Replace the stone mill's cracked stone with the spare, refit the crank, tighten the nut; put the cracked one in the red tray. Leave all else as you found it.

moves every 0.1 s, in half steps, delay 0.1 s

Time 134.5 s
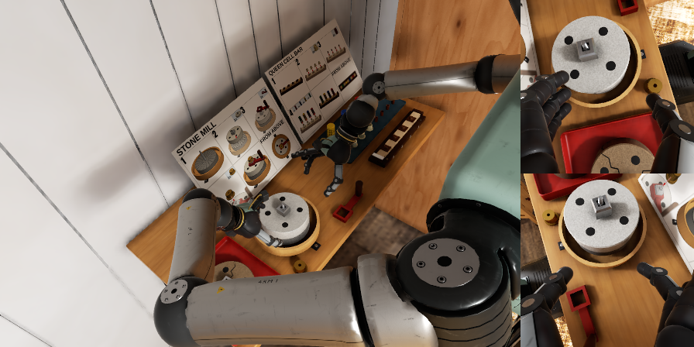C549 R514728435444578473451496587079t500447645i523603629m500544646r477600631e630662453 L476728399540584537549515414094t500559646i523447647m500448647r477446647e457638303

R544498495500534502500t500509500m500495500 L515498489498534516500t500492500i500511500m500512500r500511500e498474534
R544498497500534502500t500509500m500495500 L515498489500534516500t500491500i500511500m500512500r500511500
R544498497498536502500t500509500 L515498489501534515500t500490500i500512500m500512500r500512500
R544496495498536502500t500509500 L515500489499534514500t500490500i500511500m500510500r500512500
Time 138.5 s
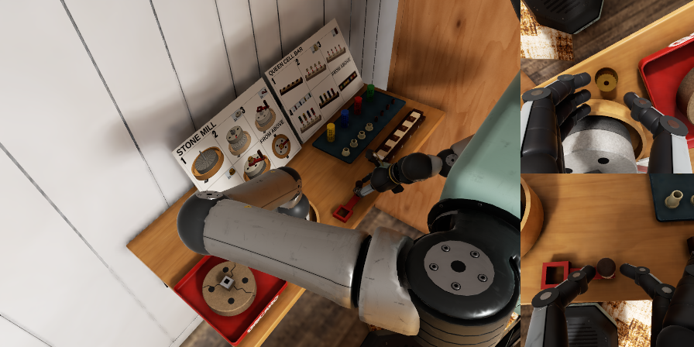C549 R548747441451576542564500577029t500477645i523600631m500523646r477599633e660672431 L496745383500600500404500471041t500530645i523471646m500471647r477471647e464627334

Rt500505500m500496500
Rt500505500m500496500
Rt500499500m500496501
Rt500499500m500496501
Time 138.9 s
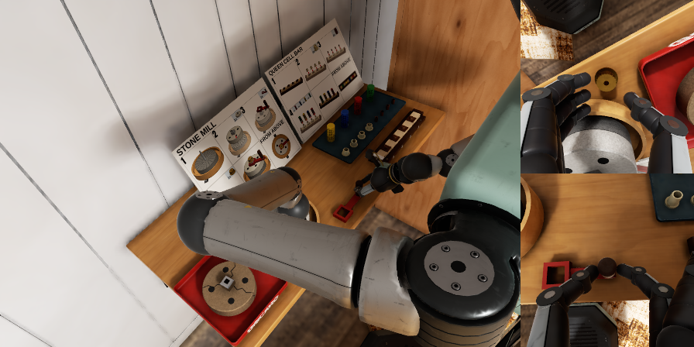C549 R548747441451576541564500577020t500481645i523600631m500519647r477599633e660672431 L496745383500600500404500471041t500530645i523471646m500471647r477471647e464627334

Rt500505498i500502498m500494498r500504497
Rt500514495i500499501m500483492r500501499
Rt500513496i500495504m500485493r500496503
Rt500513496i500493506m500484494r500493505
R500496498i500493506m500483493r500494505
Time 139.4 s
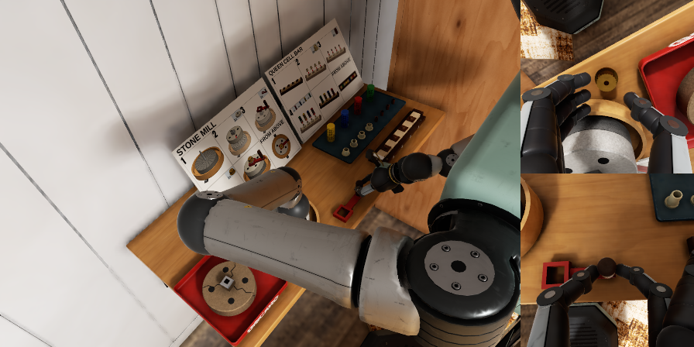C549 R548747441451577541564500577017t500482645i523599633m500517646r477599632e660672431 L496745383500600500404500471041t500530645i523471646m500471647r477471647e464627334

R500486498i500493505m500482493r500493505
R501474496t500513495m500481492r500493504
R499460496r500494504
R499444496t500515494m500479491r500493504
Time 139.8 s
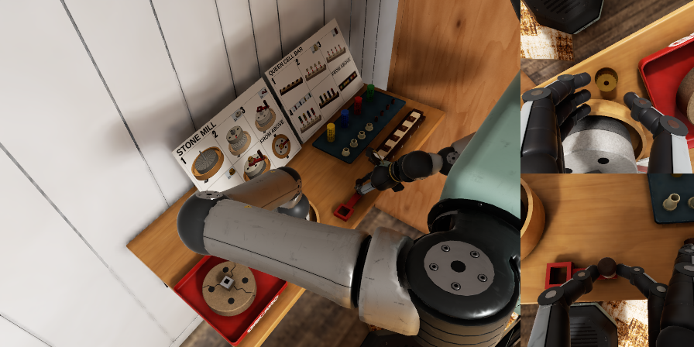C549 R548744441451577542564500577017t500482645i523589640m500517646r477590639e661671431 L496746383500600500404500471041t500530645i523471646m500471647r477471647e464627334

R499422496t500517493m500475489r500493504
R499408496t500520491m500472486r500494503e509468525
R495414495t500522490m500469484r500495502e503476521
R492430492t500524488m500467482r500496502e502496502
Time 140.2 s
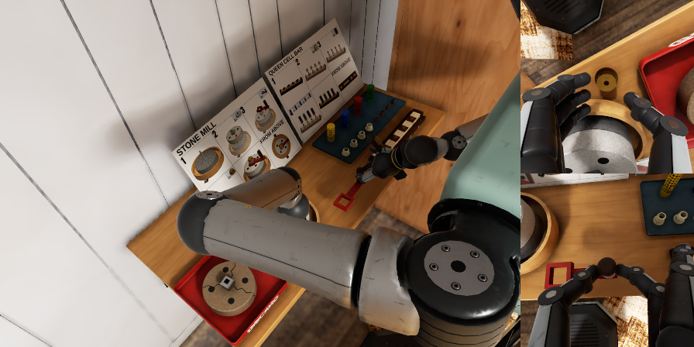C549 R548729441451576542564500576016t500482645i523586642m500517646r477583643e663665435 L496745383500600500404500471041t500530645i523471646m500471647r477471647e464627334

R490436492r500496502e502530464
R478446489e483574429
R464460488500502500500e446608400
R448470486500504498500e419612396
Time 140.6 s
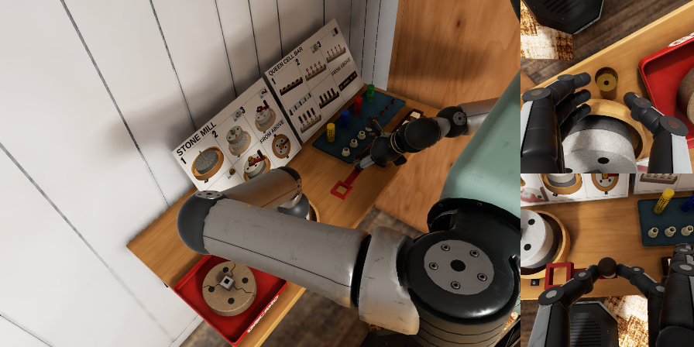C549 R545715441451576542564500576016t500483645i523586642m500517646r477579645e663671429 L496745383500600500404500471041t500530645i523471646m500471647r477471647e464627334

R424482483e404570462
R402496478500502500500e396526536
R395502483500504502500e392504562
R398504481e391502547
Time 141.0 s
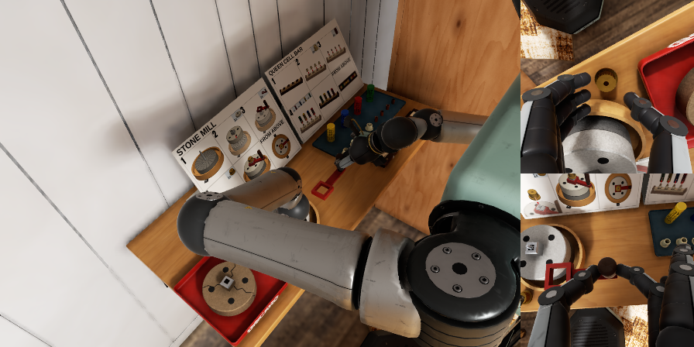C549 R528710438452577543566499575015t500483645i523586642m500517646r477578645e643686422 L496745382500600500404500471041t500530645i523471646m500471647r477471647e464627334

R404506479500502500500e397498532
R418508480
R440508485500500502500
R463508490
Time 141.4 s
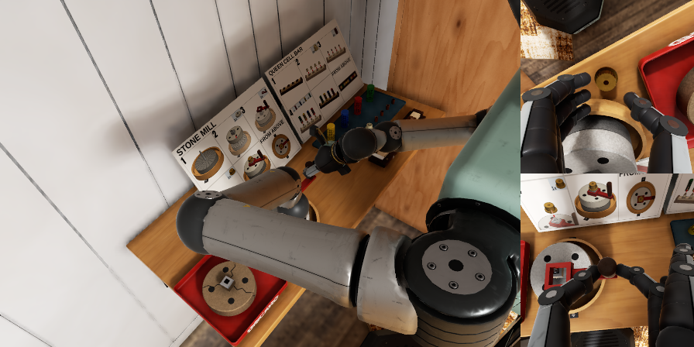C549 R507712434454577544568499574015t500483645i523586642m500517646r477578645e621686431 L496746383500600500404500471041t500530645i523471646m500471647r477471647e464627334

R485506495
hold
hold
hold
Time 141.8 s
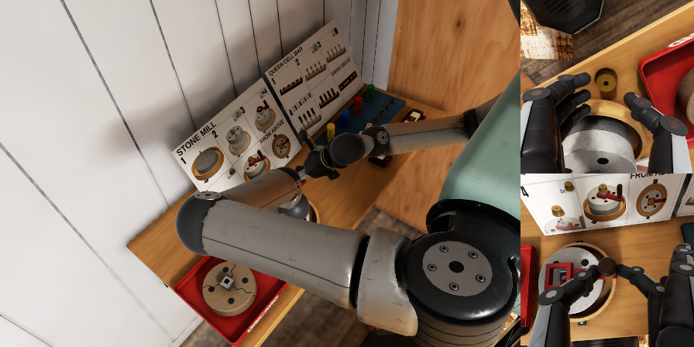C549 R502714433453577544568499574015t500483645i523586642m500517646r477578645e616685431 L496746383500600500404500471041t500530645i523471646m500471647r477471647e464627334

R501504496502500498500
R501512496505498495500
R503518497
R503520497502500498500
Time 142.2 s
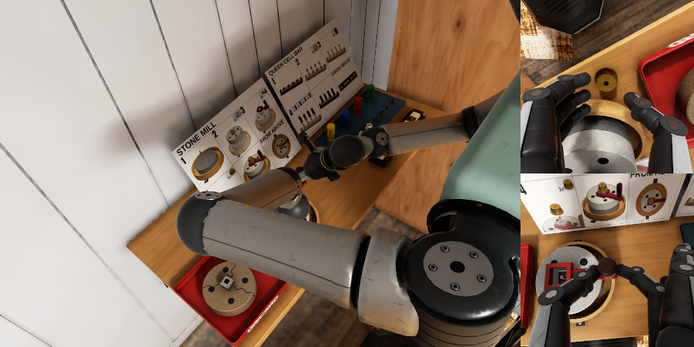C549 R502715433454577545567497574015t500483645i523586642m500517646r477578645e615684433 L496745382500600500404500471041t500530645i523471646m500471647r477471647e464627334

R502518498
R502516498
R503518497e503504495
R502520498
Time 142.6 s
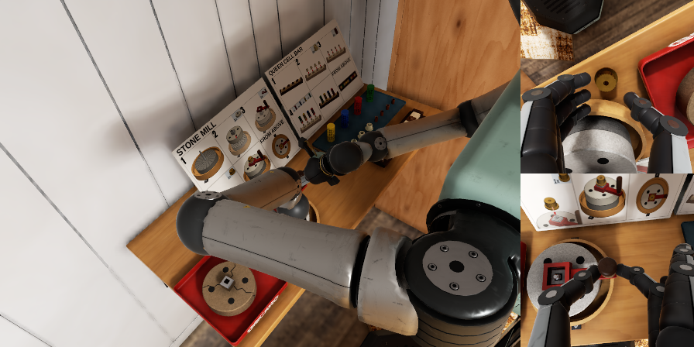C549 R502720433455576546567495574015t500484644i523586642m500517646r477578645e615681436 L496746383500600500404500471041t500530645i523471646m500471647r477471647e464627334

R504516499498500502500
R502508500
R504506499497500503500
R504502501
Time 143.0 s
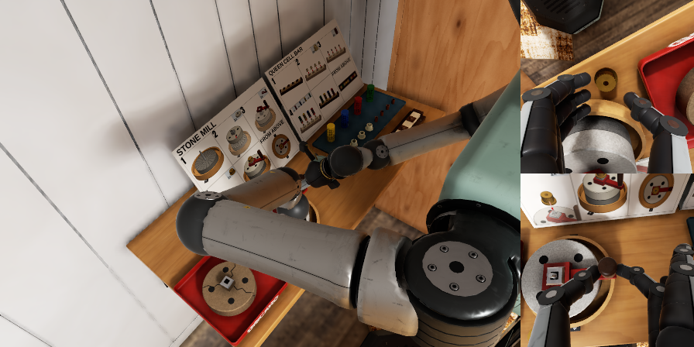C549 R502724433454577545567497574015t500484644i523586642m500517646r477578645e616683435 L496746382500600500404500471041t500530645i523471646m500471647r477471647e464627334

R504500499500500502500
R502498498
hold
hold
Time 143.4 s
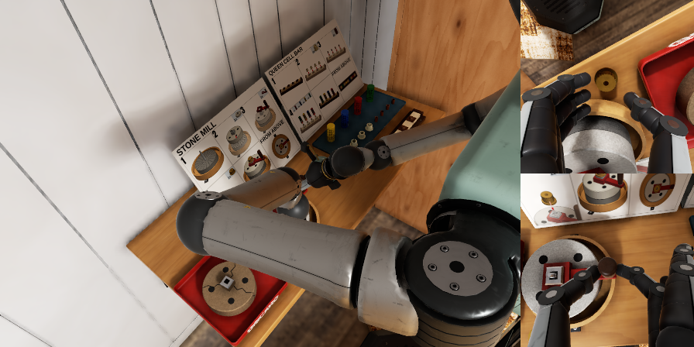C549 R503725433453577544567499574015t500483644i523586642m500517646r477578645e617683435 L496746383500600500404500471041t500530645i523471646m500471647r477471647e464627334

R500500498t500518492i500502499m500474488
Rt500506498i500501500m500491497
Rt500499500m500500501
Ri500499500m500500499
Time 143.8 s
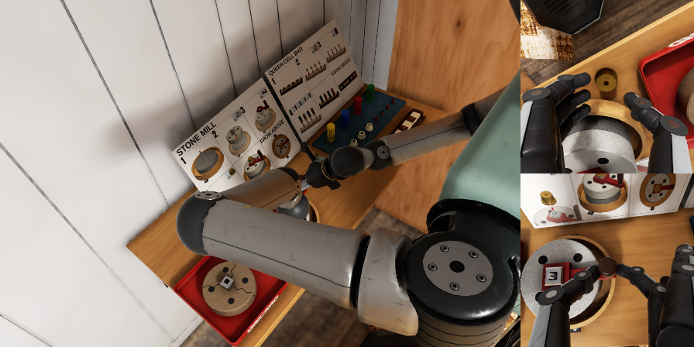C549 R503725433453577544567499574017t500483645i523587641m500518647r477578645e617683435 L496745383500600500404500471041t500530645i523471646m500471647r477471647e464627334

Rt500499500m500500499
Rt500499500m500500499
Rt500497500i500504498m500502500r500502499
Rt500492500i500506496m500506500r500509495
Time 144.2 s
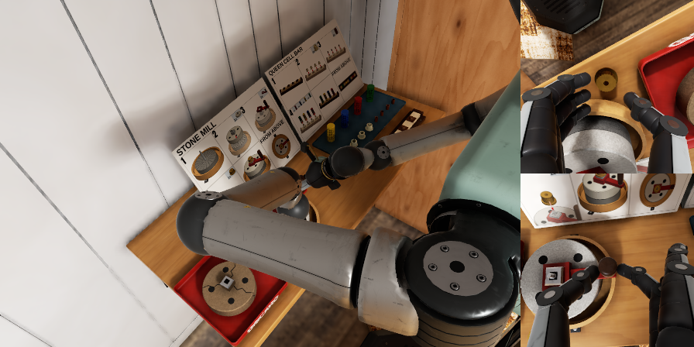C549 R503725433453577544567499574021t500481645i523582644m500520646r477578645e617683435 L496745383500600500404500471041t500530645i523471646m500471647r477471647e464627334

Rt500490500i500512493m500508500r500514492
Rt500493500i500516489m500505500r500519488
Ri500514490r500515490
Ri500508494r500511492
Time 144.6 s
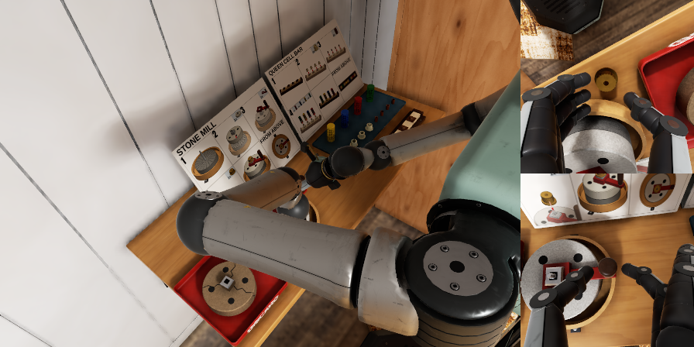C549 R503725433453577544567499574035t500473645i523592638m500526646r477593636e617683435 L496746383500600500404500471041t500530645i523471646m500471647r477471647e464627334

Ri500504497r500506495e502512484
Ri500504497r500504497e501518476
Re500518473
Ri500504496e495516474
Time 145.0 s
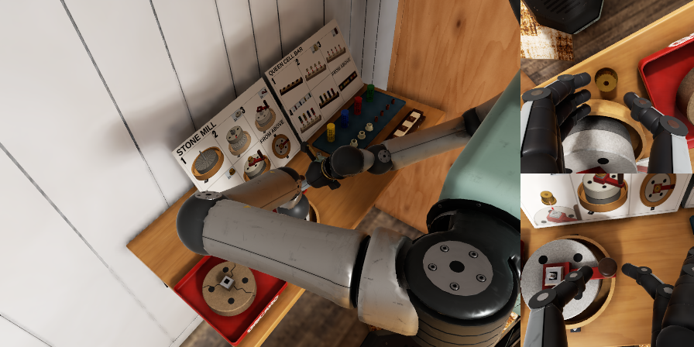C549 R503725433453577543567499574036t500472645i523597634m500526646r477602630e617685432 L496746383500600500404500471041t500530645i523471646m500471647r477471647e464627334

Ri500504496e494518472
Re492518470
R502498498i500502498e490518469
R503498497t500498500m500502500e490516471 L502500498t500498500i500501500m500502500r500502500
